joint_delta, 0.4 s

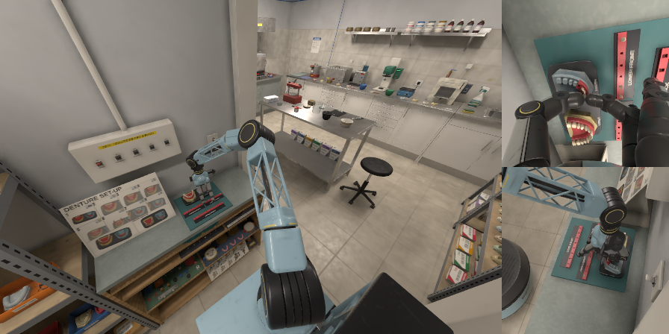R joints 29 65 45 83 125 -52 40, 848 -27 55, 6 -1 -100, -99 11 -6, 1, tips 0 -14 158, 30 107 171, 0 10 160, -30 95 176. Torso joints 632. Camera 11 155 914, 63 -44 -64, -57 -82 0

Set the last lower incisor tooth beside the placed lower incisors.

R526460500591489537490503t500499500i500515488m500503500r500523486
